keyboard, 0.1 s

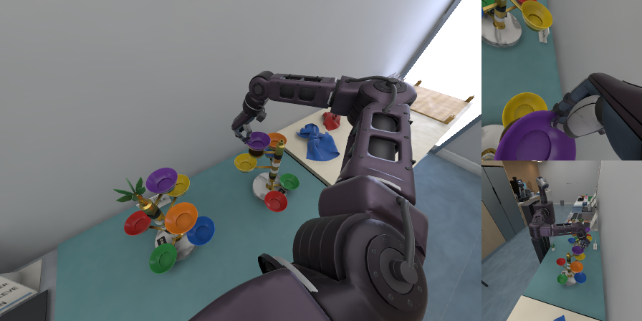R 18 397 441, 28 96 -3, -94 29 17, 0, tips 12 33 104, 20 40 105, 5 42 105, -9 36 47, -19 35 43. Base. Head -36 49. Camera 709, 0 76 65, 100 0 0

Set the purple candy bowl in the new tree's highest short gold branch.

> a1 f1 s3
